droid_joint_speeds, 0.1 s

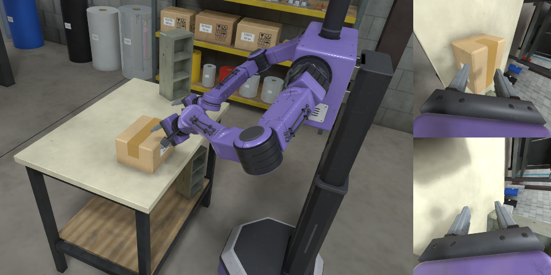R joints 57 14 86 85 -31 102 -27, 580 -28 628, 81 -23 -54, 55 -2 83, 56. L joints 35 81 118 126 18 43 134, 506 278 692, 70 -20 -69, 66 -17 73, 56. Torso joints 834. Camera 42 1116 1366, 27 -78 -57, -92 -38 8

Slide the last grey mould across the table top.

[0.06, 0.08, -0.11, -0.09, -0.24, 0.24, 0.09, 0.44, -0.15, -0.43, 0.20, 0.10, -0.33, -0.06, -0.07, 0.43, 0.008]
